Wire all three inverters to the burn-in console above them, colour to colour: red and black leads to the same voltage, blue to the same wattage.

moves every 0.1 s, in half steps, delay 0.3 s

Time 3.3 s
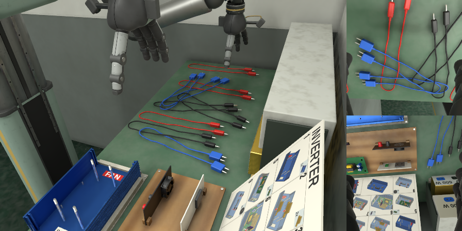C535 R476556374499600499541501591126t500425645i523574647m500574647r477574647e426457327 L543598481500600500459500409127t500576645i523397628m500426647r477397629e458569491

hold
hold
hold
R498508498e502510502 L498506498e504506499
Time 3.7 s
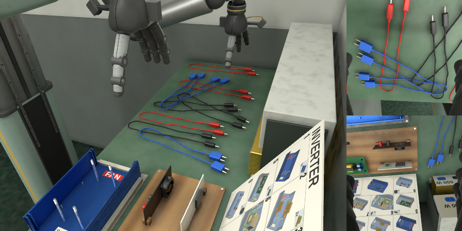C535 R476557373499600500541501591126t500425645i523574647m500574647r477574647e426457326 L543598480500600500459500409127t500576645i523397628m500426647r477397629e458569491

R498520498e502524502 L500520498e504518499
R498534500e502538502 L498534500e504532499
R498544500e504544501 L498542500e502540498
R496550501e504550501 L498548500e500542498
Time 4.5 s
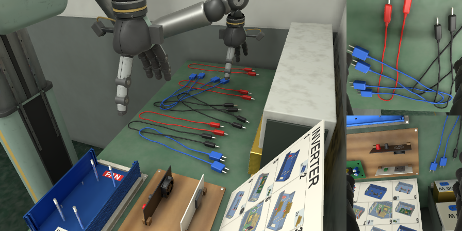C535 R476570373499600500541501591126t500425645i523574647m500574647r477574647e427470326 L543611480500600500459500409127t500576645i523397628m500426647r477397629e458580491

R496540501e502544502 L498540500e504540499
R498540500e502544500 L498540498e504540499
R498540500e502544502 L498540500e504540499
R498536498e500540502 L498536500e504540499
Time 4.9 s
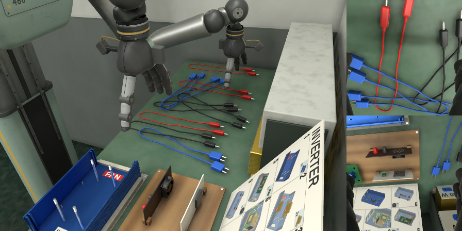C535 R476579373499600500541501591126t500425645i523574647m500574647r477574647e427479326 L543620480500600500459500409127t500576645i523397628m500426647r477397629e458589491

R496526501e498534502 L498524500e506538499
R496512501 L498510500e506522499
hold
hold
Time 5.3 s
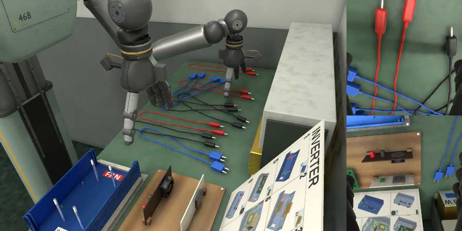C535 R476587373499600500541501591126t500425645i523574647m500574647r477574647e427487326 L543628480500600500459500409127t500576645i523397628m500426647r477397629e458598491

hold
hold
R489500477
R477498451
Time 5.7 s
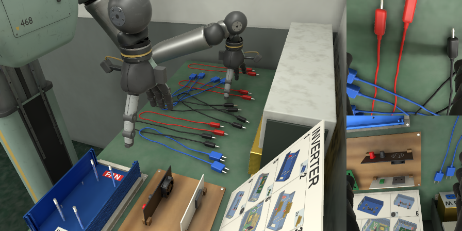C535 R476587373499600500541501591126t500425645i523574647m500574647r477574647e426488326 L543628480500600500459500409127t500576645i523397628m500426647r477397629e458599491

R465498426
R457498413
R454500404e428504452
R454500402e425504456
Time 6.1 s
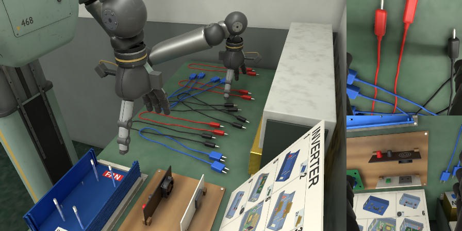C535 R472587364499600500541501591126t500425645i523574647m500574647r477574647e419488320 L543628480500600500459500409127t500576645i523397628m500426647r477397629e458599491

R456498405e428508462
R460498417
R469500436 L498498500
R477500455
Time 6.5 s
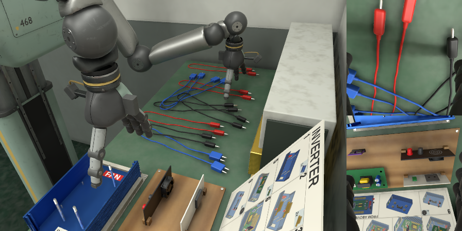C535 R462587343499600500541500591126t500425645i523574647m500574647r477574647e402490310 L543628480500600500459500409127t500576645i523397628m500426647r477397629e458599491

R488498475
hold
hold
hold
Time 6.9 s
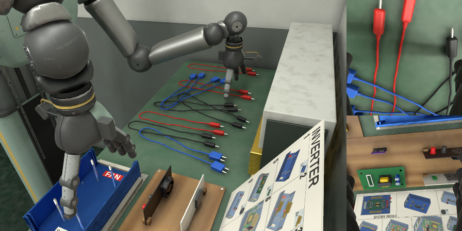C535 R458587333499600501541500591126t500425645i523574647m500574647r477574647e394492306 L543628480500600500459500409127t500576645i523397628m500426647r477397629e458599491

hold
hold
R496498503
hold
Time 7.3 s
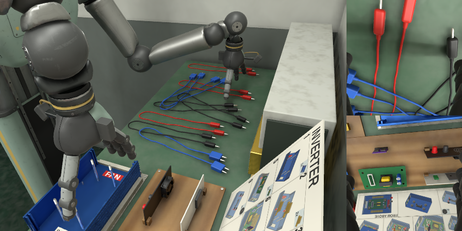C535 R458587333499600500541500591126t500425645i523574647m500574647r477574647e394492306 L543628480500600500459500409127t500576645i523397628m500426647r477397629e458599491

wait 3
L502494500502504498500
L508486499505508495500
L514476498509512491500
L520468497512518488500
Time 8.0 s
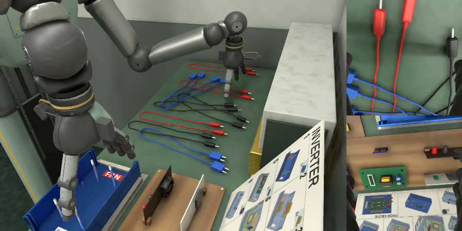C535 R458587333499600500541500591126t500425645i523574647m500574647r477574647e394492306 L543628480500600500458500409127t500576645i523397628m500426647r477397629e458599491

L523458495516524486500
L527450490518530481500
L530444486523536479500
L530438482527540478500
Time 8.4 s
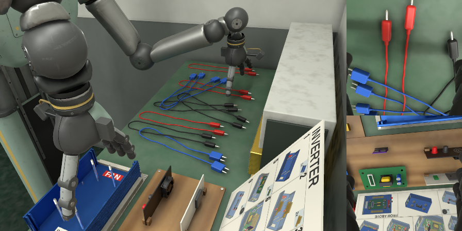C535 R458587333499600500541500591126t500425645i523574647m500574647r477574647e394492306 L548621479509599509447513416127t500576645i523397628m500426647r477397629e461597494

L527434476531546477500
L522434469535550477500
L515436462539554476500
L506444457541556478500
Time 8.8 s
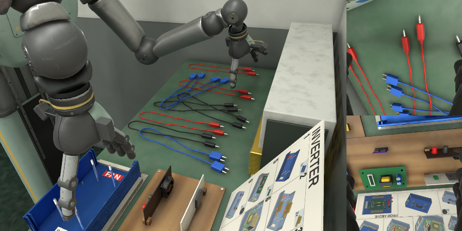C535 R458587333499600500541500591126t500425645i523574647m500574647r477574647e394492306 L555608475530593523429537440127t500576645i523397628m500426647r477397629e466594501

L497452452546560481500
L487462451550564483500
L477474453554566484500
L470490458557568488500
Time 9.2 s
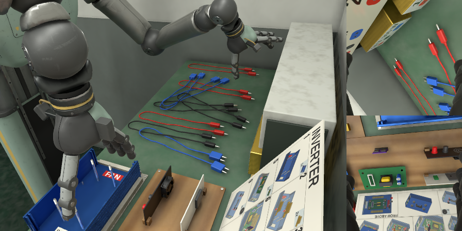C535 R458587333499600500541500591126t500425645i523574647m500574647r477574647e394492306 L558596466556576532422562490127t500576645i523397628m500426647r477397629e472588510

L471504468559570492500
L477520483558572496500e519438576
L489528506551568501500e514430583
L501530524544562508500e506430582
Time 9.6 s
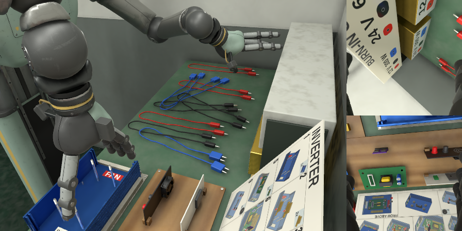C535 R458587333499600500541500591126t500425645i523574647m500574647r477574647e394492306 L552593456579556525440559555127t500576645i523397628m500426647r477397629e477579523

L510528539538556513500e499428577
L514526553533552516500e493422576
L511522561529548518500e486420573
L504518568525542519500e479422566
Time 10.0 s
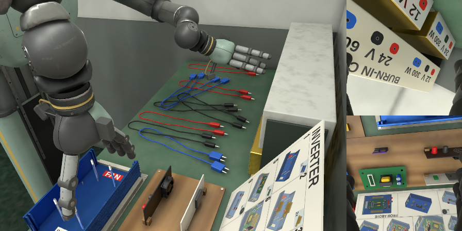C535 R458587333499600500541500591126t500425645i523574647m500574647r477574647e394492306 L552599460584554505475531592127t500576645i523397628m500426647r477397629e478563541

L496514573523538521500e476422560
R496498501 L487510579521536523500e471422555
L478506584520534523500e465422549
L469504583516530524500e462426544
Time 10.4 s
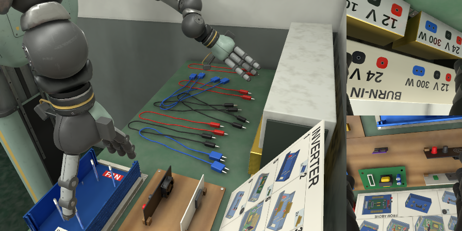C535 R458587333499600500541500591126t500425645i523574647m500574647r477574647e394492306 L553604474575565491504509600127t500576645i523397628m500426647r477397629e474545556

L463500582514526526500
L457496581512524525500
L454492573507520523500
L452488572505516523500
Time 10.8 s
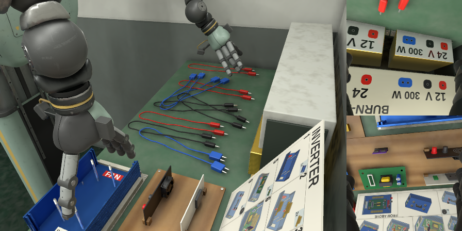C535 R457587333499600500541500591126t500425645i523574647m500574647r477574647e394492306 L547606492559579485526499597127t500576645i523397628m500426647r477397629e465528566

L451484566505514521500
L452484557503512520500e462462516
L456484547501510518500e469472510
L460484542500508514500e471476508
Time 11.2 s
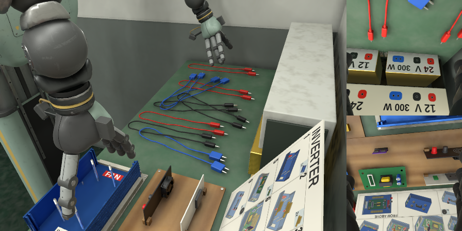C535 R457587333499600500541500591126t500425645i523574647m500574647r477574647e394492306 L537604508543588482539500592127t500576645i523397628m500426647r477397629e456515571

L465484535500508512500
L469486527499506510500
L477488520499504508500
L484492512
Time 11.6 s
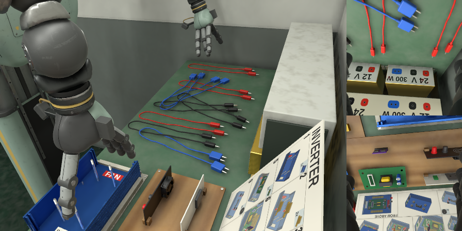C535 R457587333499600500541500591126t500425645i523574647m500574647r477574647e394492306 L528601517532593479545505589127t500576645i523397628m500426647r477397629e448508574

hold
L496498501
hold
hold
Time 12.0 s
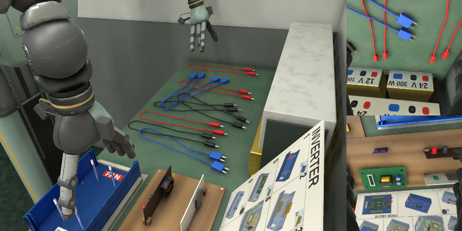C535 R457587333499600500541501591126t500425645i523574647m500574647r477574647e394492306 L525599520528594478546507588127t500576645i523397628m500426647r477397629e446505574

hold
hold
L496496499
hold
L496496499
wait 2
L499504496500490500500t500499500m500501500
L501512492500480500500t500496500m500505500
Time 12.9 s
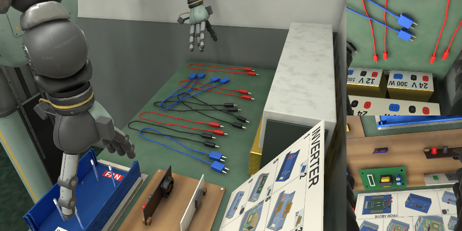C535 R457587333499600500541501591126t500425645i523574647m500574647r477574647e394492306 L525599520528594478546507588127t500576645i523397628m500426647r477397629e445505574

L503514492500476500500t500492500m500508500
L503514492500476500500t500490500m500510500
L501514492500478500500t500489500m500510500
L501514492500478500500t500491500m500510500
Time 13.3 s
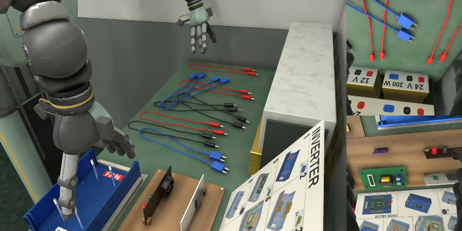C535 R457587333499600500541501591126t500425645i523574647m500574647r477574647e394492306 L525601519530594482535507593123t500571645i523397628m500431647r477397629e447507574

L501514492500476500500t500493500m500511500
L501512490500476500500t500494500m500511500
L503512492500476500500t500494499m500511500
L503514492502478500500t500493499m500511500
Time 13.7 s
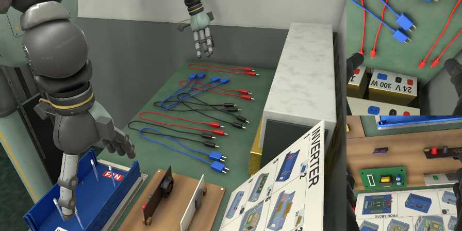C535 R457587333499600500541501591126t500425645i523574647m500574647r477574647e394492306 L526605517532594487519507598099t500560646i523397628m500444647r477397629e451510573

L501514492502478500500t500493499m500511500
L501514492500476500500t500492500m500512500
L501514492500476500500t500491500m500512500
L503514492500478498500t500491500m500512500
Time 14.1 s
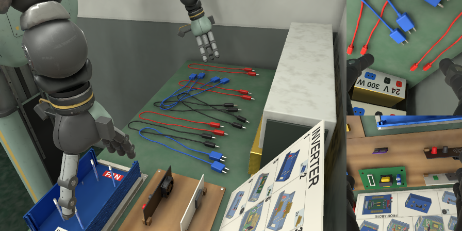C535 R458587333499600500541501591126t500425645i523574647m500574647r477574647e394492306 L527608516534594494501506600079t500553645i523397628m500457647r477397629e455515572

L503514492500478498500t500491500m500511500
L501512492500476500500t500491500m500505500
L501512492500476500500t500491500m500504500
L503514492500478500500t500490500
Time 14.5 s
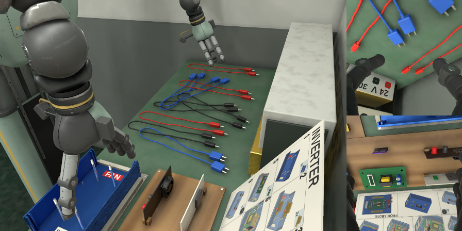C535 R457587333499600500541501591126t500425645i523574647m500574647r477574647e394492306 L528612514535594499484507598056t500544645i523397628m500471647r477397629e459520570

L503514492500478500500t500489500
L503514492500476500500t500496499i500501501m500507498r500501501
L503514492502476500500t500486496i500504503m500523492r500505504
L503514492502476500500t500498500i500500501m500499500r500501500
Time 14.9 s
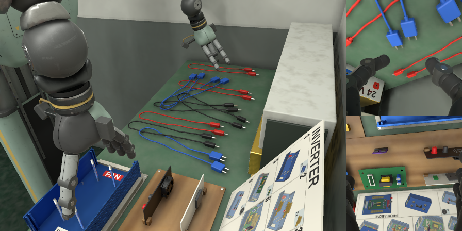C535 R458587333499600500541500591126t500425645i523574647m500574647r477574647e394492306 L529615512534594505467507594042t500534645i523397628m500474647r477397629e464526567

L503514490500478500500t500499500m500496501r500499499
L501512492500478500500t500501502m500487504
L499506496500486500500
Lm500496501
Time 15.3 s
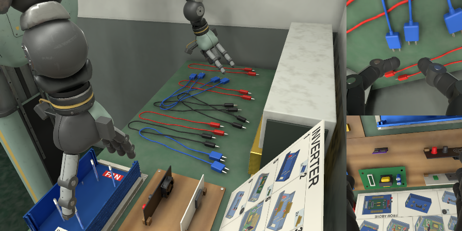C535 R458587333499600500541500591126t500425645i523574647m500574647r477574647e394492306 L530619511532594512451506587029t500528644i523398629m500481645r477399630e470533563

Lt500499500
hold
L496500501500502500500
L492508503500512500500
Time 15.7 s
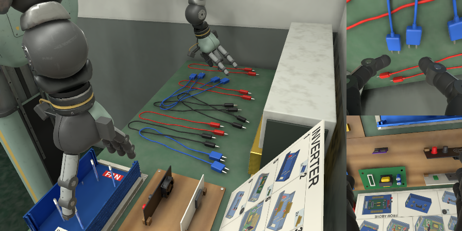C535 R457587333499600500541500591126t500425645i523574647m500574647r477574647e394492306 L530620510532594514445506583036t500528645i523397629m500475647r477397629e471535561

L489518508500524500500
L487528510500530498500
L487534510500530498500
L491542505500518498500
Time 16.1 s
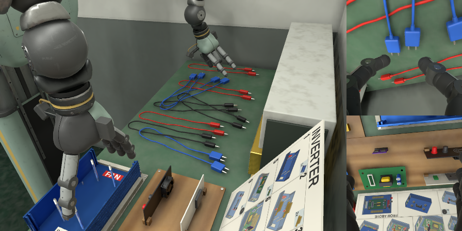C535 R458587333499600500541500591126t500425645i523574647m500574647r477574647e394492306 L529622511532594511453506588036t500527645i523397629m500474647r477397629e469533563

L494546503500506500500
L498540498
L498530500
L496514499
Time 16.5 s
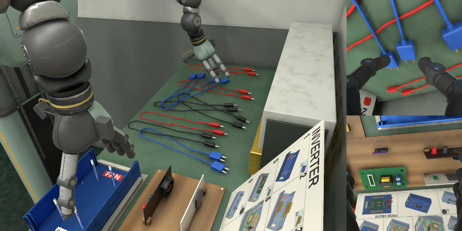C535 R457587333499600500541500591126t500425645i523574647m500574647r477574647e394492306 L528631512534594506466506594036t500527645i523397629m500474647r477397629e466532565

L496502501
hold
hold
L503498504t500499500m500502500
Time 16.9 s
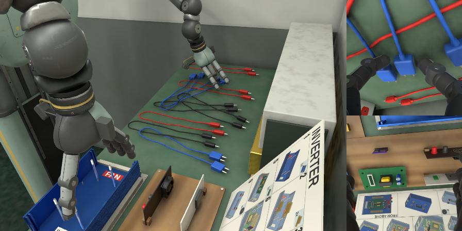C535 R457587333499600500541500591126t500425645i523574647m500574647r477574647e394492306 L528635512534594506466506594035t500527645i523398629m500474647r477397629e466534565

L507498505t500496500m500506500
Lt500496500
Lt500496500m500506499
Lt500496500m500506499
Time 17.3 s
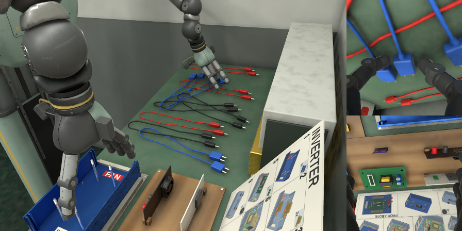C535 R457587333499600500541500591126t500425645i523574647m500574647r477574647e394492306 L528635513534594506466506594032t500526645i523398629m500476647r477397629e466534565

Lt500499500m500502499
Lt500487496i500503502m500520492r500503503
L498496500t500474488i500506505m500537479r500506505
L498486500500506500500t500465481i500506505m500547468r500506505
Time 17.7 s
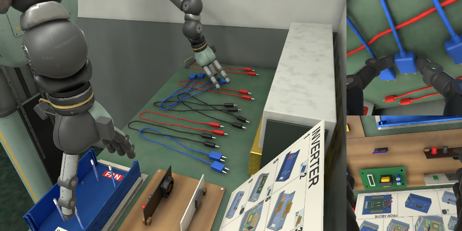C535 R457587333499600500541500591126t500425645i523574647m500574647r477574647e394492306 L529635513534594506466506594026t500523645i523398629m500480647r477397629e466534565

L498476498500512500500t500471485i500506505m500539476r500506505
L505468493500518498500t500477490i500506505m500533483r500506505
L514466488500524498500t500483494i500507505m500525490r500507505
L522476485500530500500t500485495i500507504m500523491r500507505
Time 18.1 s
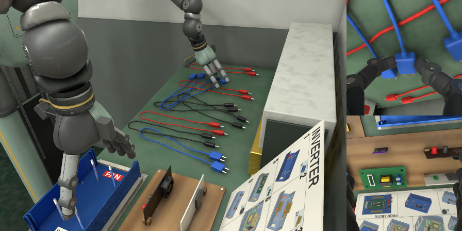C535 R458587333499600500541501591126t500425645i523574647m500574647r477574647e394492306 L529633513534594505470506595020t500521644i523404634m500483645r477403634e466532565

L530486482500532500500i500507504r500506504
L539494478500532500500i500507504r500505503
L543498476500532500500i500507504
L545498473500534500500t500484494i500507504
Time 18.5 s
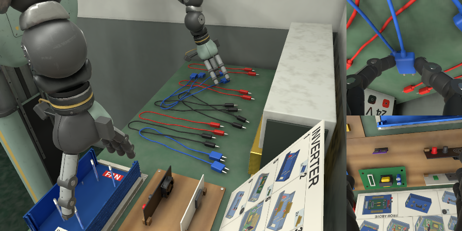C535 R457587333499600500541500591126t500425645i523574647m500574647r477574647e394492306 L534628509535594497490507599022t500521644i523412640m500483646r477411640e466531566

L547496473500534500500r500503501
L549498473500532500500e532522471
L550498471500532500500i500502501r500503502
L550496471500534498500r500504502
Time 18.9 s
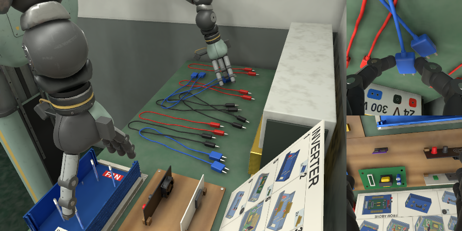C535 R458587333499600500541501591126t500425645i523574647m500574647r477574647e394492306 L544628504533594489516507599022t500521644i523420644m500483646r477415642e470536562

L547498473500532498500
L545500475500526500500r500501500
L541502478500520500500r500501500
L538504480r500502501
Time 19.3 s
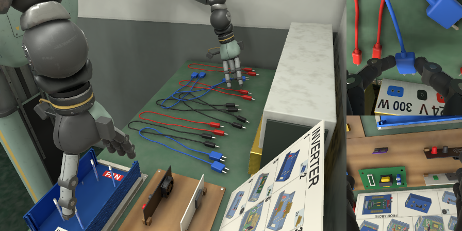C535 R458587333499600500541501591126t500425645i523574647m500574647r477574647e394492306 L555628497529594480539507592021t500521644i523421645m500483646r477420644e477540555

L532506483502504498500
L517504492
L504500497
hold
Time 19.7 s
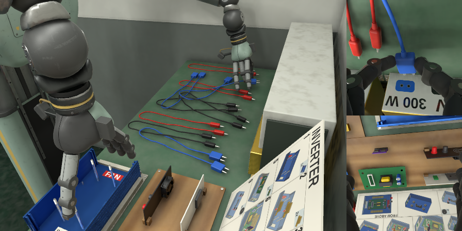C535 R458587333499600500541501591126t500425645i523574647m500574647r477574647e394492306 L564629493527594478548507587021t500521644i523421645m500483646r477421645e483544547

hold
L507498495500508500500
L517498492500514500500
L517498490500516500500
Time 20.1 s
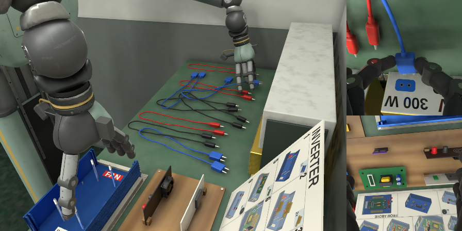C535 R457587333499600500541500591126t500425645i523574647m500574647r477574647e394492306 L565630493528594478548506587021t500521644i523421645m500483646r477422645e483544547

L513498492500514500500
L507498495500508500500
hold
hold
